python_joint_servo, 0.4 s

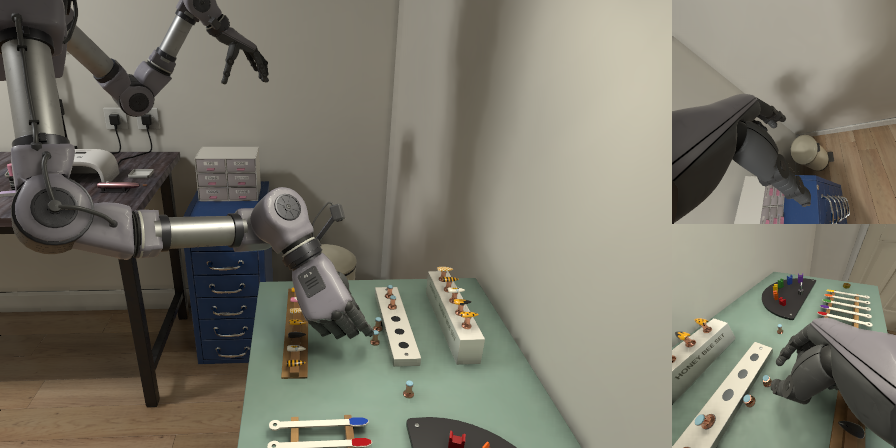R joints -12 35 92 -9 -68 136, 407 -593 847, 56 -7 -82, -31 -94 -13, 10, tips 15 29 124, 22 64 126, 5 44 74, -11 40 66, -27 38 59. L joints 32 18 117 -161 111 -171, 523 215 1115, 0 0 -100, -100 0 0, 96, tips 15 12 123, 26 -105 124, 5 -106 125, -16 -106 122, -40 -102 103. Torso joints 592. Base. Camera 36 -1140 1331, 46 78 -42, 87 -50 2
right.servo_j([-0.209, 0.602, 1.603, -0.152, -1.181, 2.368])
right.gripper.move(0.010)
right.move_thumb(0.015, 0.029, 0.124)
right.move_index(0.022, 0.064, 0.126)
right.move_middle(0.005, 0.044, 0.074)
right.move_ring(-0.011, 0.040, 0.066)
right.move_little(-0.027, 0.038, 0.059)
left.servo_j([0.553, 0.306, 2.049, -2.815, 1.933, -2.993])
left.gripper.move(0.096)
left.move_thumb(0.015, 0.012, 0.123)
left.move_index(0.026, -0.105, 0.124)
left.move_middle(0.005, -0.106, 0.125)
left.move_ring(-0.016, -0.106, 0.122)
left.move_little(-0.040, -0.102, 0.103)
torso.move(0.592)
base.move(0.000, 0.000, 0.000)

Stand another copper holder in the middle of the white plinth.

right.servo_j([-0.153, 0.556, 1.519, -0.189, -1.140, 2.343])
right.move_little(-0.027, 0.038, 0.058)
